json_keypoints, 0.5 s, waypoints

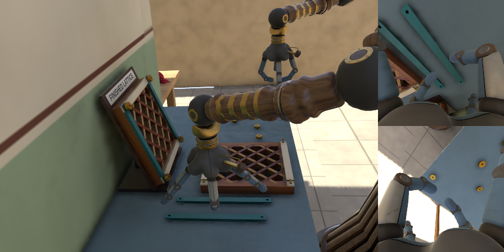R 388 -397 169, 0 0 -100, 100 -3 0, 32, tips 0 -26 162, 146 0 158, 0 26 163, -146 0 158. L 631 358 73, -2 -1 -100, -17 99 0, 48, tips 0 39 170, 146 0 157, 0 -29 163, -143 0 161. Base. Camera 527 1216 713, 16 -89 -42, -99 -14 -9
{"right": {"points": [388.2, -396.9, 289.0, 361.7, -396.2, 169.0, 414.1, -397.6, 168.9], "thumb": [0.0, -26.1, 162.4], "index": [145.7, 0.3, 157.9], "middle": [-0.2, 25.9, 162.6], "ring": [-145.7, -0.1, 157.9]}, "left": {"points": [633.9, 359.1, 193.3, 625.3, 391.6, 73.2, 636.9, 324.7, 73.5], "thumb": [0.0, 38.8, 170.2], "index": [146.0, -0.1, 157.4], "middle": [-0.1, -28.6, 163.1], "ring": [-142.6, 0.0, 160.6]}, "base": [0.0, 0.0, 0.000]}

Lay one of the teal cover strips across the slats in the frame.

{"right": {"points": [388.2, -396.9, 288.9, 361.7, -396.2, 169.0, 414.2, -397.7, 168.9], "thumb": [0.0, -26.2, 162.5], "index": [145.2, 0.3, 158.2], "middle": [-0.2, 26.0, 162.5], "ring": [-145.7, -0.1, 158.1]}, "left": {"points": [634.5, 359.5, 159.1, 625.7, 387.6, 39.0, 637.3, 329.1, 39.3], "thumb": [0.0, 35.2, 166.5], "index": [145.9, -0.1, 157.9], "middle": [-0.1, -25.4, 162.0], "ring": [-146.4, 0.0, 157.1]}}
